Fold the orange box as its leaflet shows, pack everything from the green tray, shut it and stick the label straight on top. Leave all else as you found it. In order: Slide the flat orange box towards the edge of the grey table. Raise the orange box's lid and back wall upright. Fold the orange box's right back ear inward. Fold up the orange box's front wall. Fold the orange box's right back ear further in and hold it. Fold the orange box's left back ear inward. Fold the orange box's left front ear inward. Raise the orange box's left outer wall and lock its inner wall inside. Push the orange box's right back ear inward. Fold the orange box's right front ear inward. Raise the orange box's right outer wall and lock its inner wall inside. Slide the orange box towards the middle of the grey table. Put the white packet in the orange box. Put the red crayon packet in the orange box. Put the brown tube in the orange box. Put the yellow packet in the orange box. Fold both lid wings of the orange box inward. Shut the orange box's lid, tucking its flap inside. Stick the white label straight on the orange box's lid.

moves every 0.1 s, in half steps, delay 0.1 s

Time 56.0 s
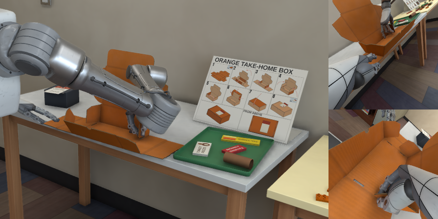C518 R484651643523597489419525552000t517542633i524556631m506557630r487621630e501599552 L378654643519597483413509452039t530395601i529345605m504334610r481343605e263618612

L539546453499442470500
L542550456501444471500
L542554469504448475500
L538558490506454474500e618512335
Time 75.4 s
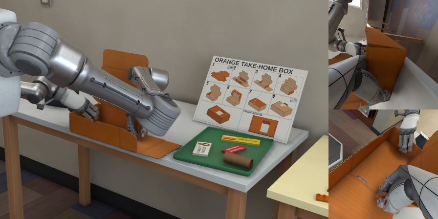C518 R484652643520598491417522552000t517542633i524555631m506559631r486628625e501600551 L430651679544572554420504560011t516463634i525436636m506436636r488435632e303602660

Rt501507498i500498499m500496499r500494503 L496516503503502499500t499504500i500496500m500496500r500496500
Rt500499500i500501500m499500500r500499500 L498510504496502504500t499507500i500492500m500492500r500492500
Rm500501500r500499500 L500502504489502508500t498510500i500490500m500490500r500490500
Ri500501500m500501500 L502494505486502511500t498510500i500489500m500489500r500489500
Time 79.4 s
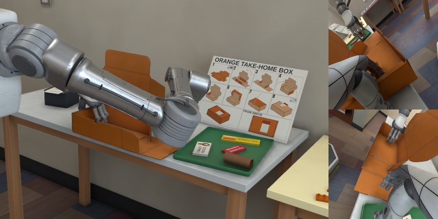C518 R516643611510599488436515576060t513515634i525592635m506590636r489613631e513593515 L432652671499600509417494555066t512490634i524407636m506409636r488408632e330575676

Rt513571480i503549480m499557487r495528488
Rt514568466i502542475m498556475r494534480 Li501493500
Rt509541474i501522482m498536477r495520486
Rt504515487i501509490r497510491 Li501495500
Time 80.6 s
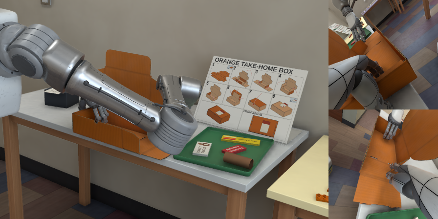C518 R507649613508599487447515584039t530605601i530655604m504665611r481656605e509599514 L432652671499600509417494555066t512490634i525406635m506409636r488408632e330575676

R428502523501508498500i498499501 Li501500501
R432502538500510500500i496499502
R443502548500510500500i496500501m503502498 Li502500501
R457500555500510500500i499500500
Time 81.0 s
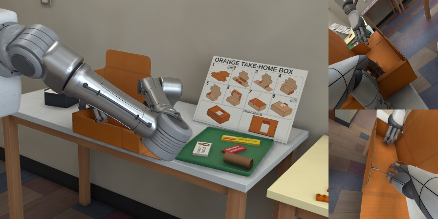C518 R495650617507599487452515587039t530605601i529654605m504665611r481656605e507603517 L432652671499600509417494555066t512490634i525406635m506409636r488408632e330575675

R471500550500508500500i501500500 Li501501501
R481502538500506500500r500499501
R493500514
R504498488500498500500m499499501r499500500 Li501502500
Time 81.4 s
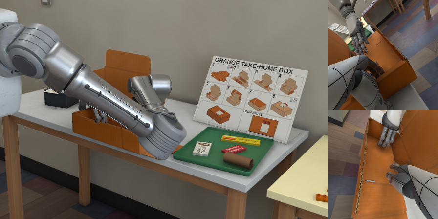C518 R488650627506599486458515589040t530605601i529655605m506666609r482655607e504606527 L433652671499600509417494555066t512490634i525407636m506409636r488408632e330575675

R520498465500494500500
R535498448500492500500
R550498435500488500500r499501500 Li501503501
R562496433500484500500r500502498 Li501503501
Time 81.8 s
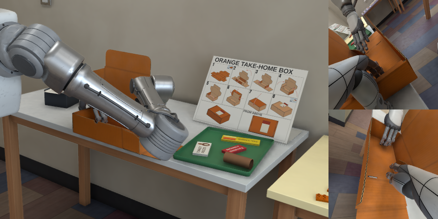C518 R492650621507599486455515588039t530605601i529655605m505665611r481655607e506604521 L433652671499600509417494555066t512490634i525407635m506409636r488408632e330575675

R568496426500482500500r500501499 Li501504501
R564496416500482500500
R554496409497482501500
R545494406497482501500e507466432 Li501504501
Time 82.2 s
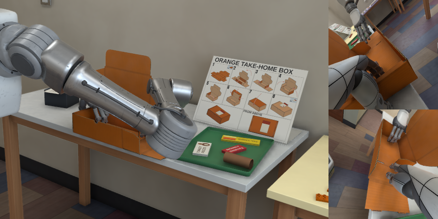C518 R505649606509599488444515582039t530605601i529655605m505665611r481657605e510597506 L433652671499600509417494555066t512490634i525407635m506409636r488408632e330575675

R524496407497484501500
R494500408500490500500 Li501504501
R471500419
R457500434 Li501504501
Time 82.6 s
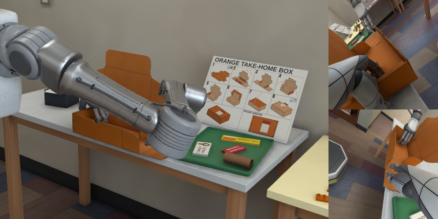C518 R511648586510599489435514575039t530605601i529655605m505665611r481657605e510589489 L433652671499600509417494555065t512490634i525408635m506409636r488408632e330575676

R446502460497504501500
R436502486497508501500
R434500503497508501500 Li501505500
R440500508500508500500
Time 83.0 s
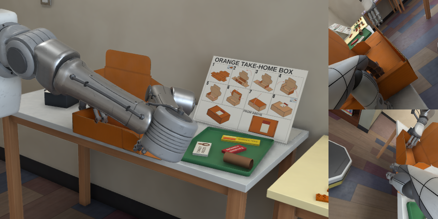C518 R500649577510599488437515576039t530605601i529655605m505665611r481657605e508587479 L433652670499600509417494555065t512490634i525408636m506409636r488408632e330575676

R462500514
R489500521500502500500
R514498534
R531498546 Li501505501
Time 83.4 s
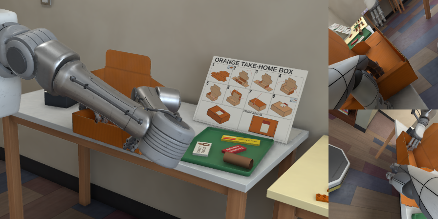C518 R492649579509599488440515579039t530605601i529655605m505665611r481657605e507591481 L433652670499600509417494555065t512490634i525408635m506409636r488408632e330575675

R533496559500496500500
R529496568500492500500 Li501505501
R519496574500488500500
R512496575500484500500
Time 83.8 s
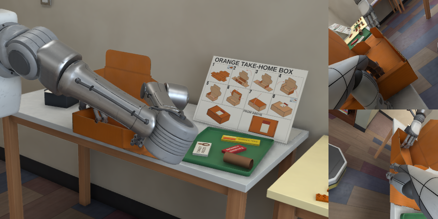C518 R499649593509599488437515576039t530605601i529655605m505665611r482656606e510594497 L433652670499600509417494555065t512490634i525408636m506409636r488408632e330575675

R503498575500478500500r498500499
R495498573500472500500 Li501506501
R484498572500464500500m499501499 Li501506500
R474500570501460498500r501501500
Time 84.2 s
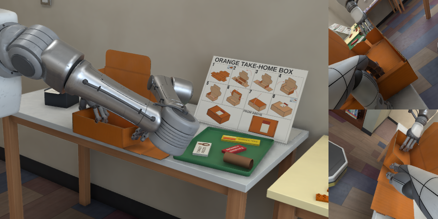C518 R500649608511599489424515564039t530605601i529655605m505665611r480656605e511596516 L433652670499600509417494555065t512490634i525408636m506409636r488408632e330575676

R464500563501456498500m499502498
R459502551502456501500
R462502537502464501500i500501499 L490520502i501502501
R468502520500476500500m500499500
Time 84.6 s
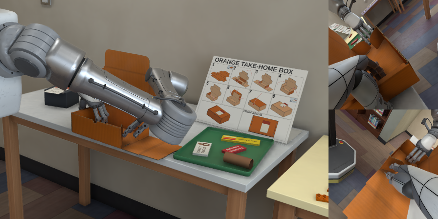C518 R494649619513599493410515540039t530605601i529653606m504666610r481657605e510596529 L433652670499600509417494555063t512490634i526412635m506409636r488408632e330575676

R487500503500494500500i500502497 Li500499501
R512498490500514500500i501502497 Li500498501
R529496470500534500500 Li500497501
R537494449500548500500 Li499497501
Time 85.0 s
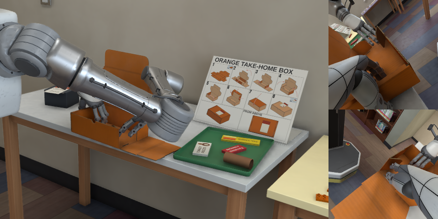C518 R492649620513599493409515538039t530605601i528655604m504665610r481657605e510596529 L432652671499600509417494555063t512490634i526412635m506409636r488408632e330575676

R531496433500556500500 Li499496501
R520498429502556501500i501500500 Li499495501
R499502430504556506500i500499501
R474506431505558513500e475522389 Li500494501
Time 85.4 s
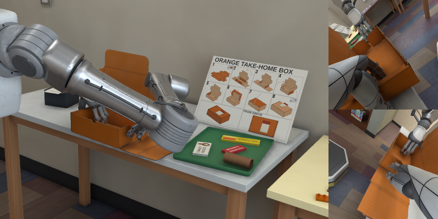C518 R497648608510599490427514567040t530605601i529656603m504665610r481657605e511596513 L432652670499600509417494555063t512490634i525412635m506409636r488408632e330575676

R457510429506560519500e461528385 Li500493501
R449512428507560521500e448532380
R447512427509560522500 Li500492501
R445514426509562522500 Li500491500
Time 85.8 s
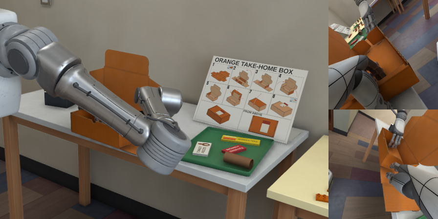C518 R490650594494600493460504592039t530605601i529655604m504665610r481657605e504601488 L432652671499600509417494555063t512490634i525412636m506409636r488408632e330575676

R446516433510562521500
R445520444511560519500e373568405 Li500490500
R444528465516558517500e342590431
R442538491522558515500 Li499489500
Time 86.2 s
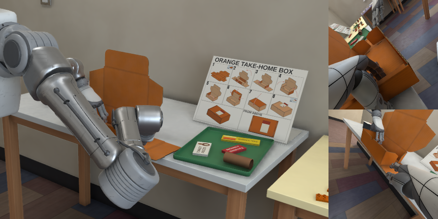C518 R478652580479598507504493600039t530605601i529655604m504665610r481657605e483611465 L432652671499600509417494555064t512490634i525411635m506409636r488408632e330575676

R442544509525560512500
R439548519526558511500 Li500489500
R448552523525554508500 Li500489500
R463558529524548505500
